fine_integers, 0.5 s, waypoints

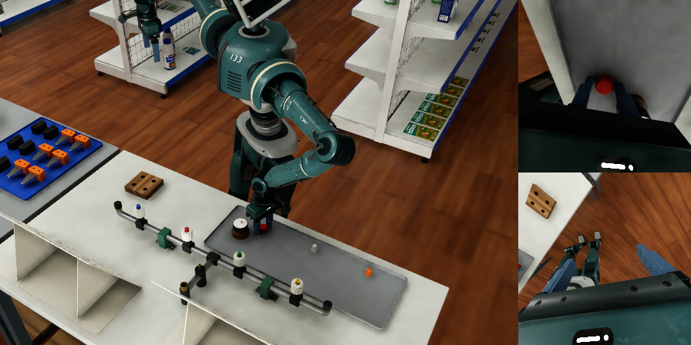R 300 -296 1226, 0 0 -100, 0 -100 0, 110. L 165 358 860, -1 -1 -100, 96 28 -1, 42. Base. Camera 721 1441 2127, -34 -68 -65, -90 44 1
29995,-29647,122572,31393,-10,-73,11000,16492,35751,85987,18841,25129,-193,4162,0,0,0

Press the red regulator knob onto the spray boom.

29993,-29647,122574,31392,-8,-73,11000,16493,35755,86283,18845,25121,-190,2061,-9,4,0
